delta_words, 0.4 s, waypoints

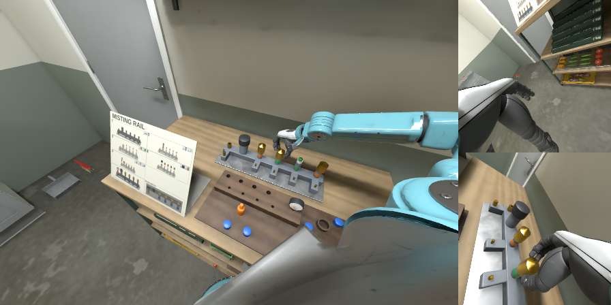R 225 467 463, 1 100 -1, -37 1 93, 39, tips 15 20 124, 24 74 125, 7 73 125. L -398 681 -189, 0 100 0, 50 0 -87, 96, tips 15 12 123, 21 -106 124, 4 -106 125. Base. Head -30 46. Camera 1435, 0 71 70, 100 0 0

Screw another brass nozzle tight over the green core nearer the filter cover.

R right 1 up 1 away 2 ccw 29 tipleft 1 open 1t500500500i500499500 L right 0 B500500500
